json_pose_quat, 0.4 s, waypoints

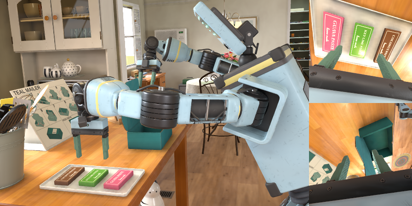R 631 -151 1146, -1 40 -92, -100 -2 0, 56. L 533 447 1001, 0 0 -100, 98 18 0, 86. Base. Camera -121 1285 1365, 44 -88 -19, -90 -43 -5
{"right": {"position": [0.631, -0.151, 1.146], "rotation": [0.142, -0.700, 0.684, 0.149], "gripper": 0.056}, "left": {"position": [0.533, 0.447, 1.001], "rotation": [0.001, 0.640, 0.769, 0.001], "gripper": 0.086}, "base": [0.000, 0.000, 0.000]}

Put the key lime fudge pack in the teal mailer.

{"right": {"position": [0.630, -0.152, 1.147]}, "left": {"position": [0.531, 0.449, 0.925], "rotation": [-0.001, 0.646, 0.763, 0.001]}}
